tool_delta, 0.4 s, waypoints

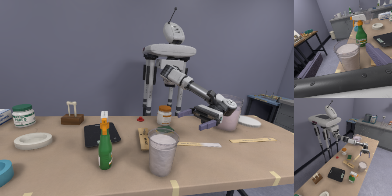R 186 224 495, -89 14 -44, -45 2 89, 110. Base. Camera 421, 2 28 96, 100 -6 0

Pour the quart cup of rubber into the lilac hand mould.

R443502510500500500500 B500500500
